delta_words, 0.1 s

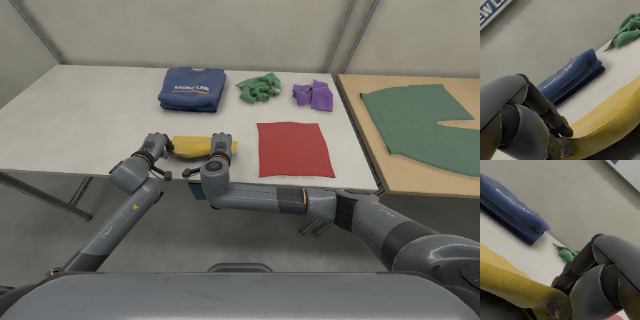R -70 520 418, 2 87 50, 6 -50 87, 0, tips 17 35 123, 24 51 125, 6 52 126, -13 48 121. L -260 522 417, 3 88 48, -5 48 -87, 0, tips 16 -35 124, 24 -52 125, 6 -50 126, -13 -48 121. Base. Head 0 55. Camera 1402, 0 82 57, 100 0 0

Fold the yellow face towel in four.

R left 1 down 11 near 14 tipaway 2 tipright 1 close 1t506541478i498473485m500485491r500500500 L down 12 near 14 tipaway 2 tipright 1t506459478i498527486m500516491r500500500 B500500500
